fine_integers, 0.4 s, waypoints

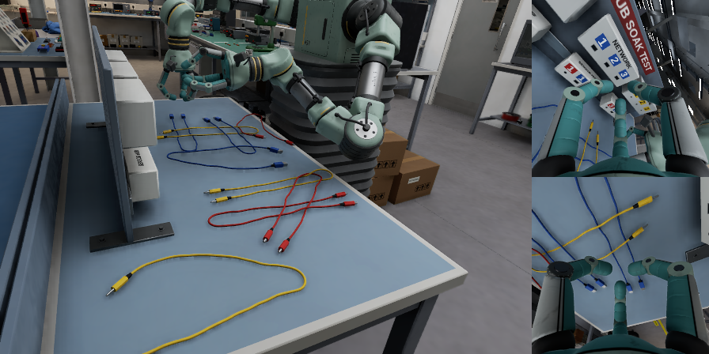R 549 -26 102, 1 0 -100, 55 -83 0, 26, tips 0 -21 133, 18 10 133, -18 11 133. L 570 178 217, 99 -13 -11, 11 -1 99, 25, tips 0 21 146, 18 -10 146, -18 -10 146. Base. Camera 766 1017 384, -41 -79 -46, -90 42 8
54871,-2609,10206,30070,9036,74,2583,0,-2112,13269,1761,1030,13251,-1844,1051,13283,57042,17772,21747,13504,11829,10591,2516,0,2077,14645,1783,-1016,14628,-1777,-1011,14623,0,0,0

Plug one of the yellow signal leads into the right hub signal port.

56706,-2490,7375,31173,3851,-53,2589,0,-2105,13269,1781,1051,13266,-1837,1039,13290,57082,17774,21715,13522,11832,10603,2549,0,2078,14643,1810,-1030,14639,-1806,-1025,14635,-5,6,-3
